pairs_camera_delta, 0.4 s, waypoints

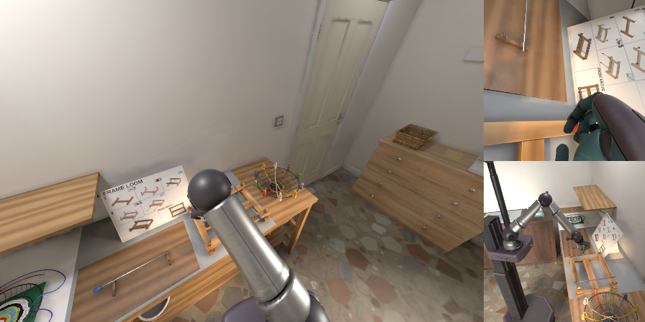R -210 312 869, 10 65 76, -99 3 10, 7, tips 17 31 106, 18 62 107, 6 43 74, -10 41 66, -22 39 59. Base. Camera 889, 0 -80 -60

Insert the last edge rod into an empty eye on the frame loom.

position x=-133 y=+67 z=-66 rotation rx=-2.2 ry=+14.5 rz=+15.4 thumb thumb_x=+0 thumb_y=+0 thumb_z=+0 index index_x=+0 index_y=+0 index_z=+0 middle middle_x=+0 middle_y=+0 middle_z=-1 ring ring_x=+0 ring_y=+0 ring_z=-1 little little_x=+0 little_y=+0 little_z=-1
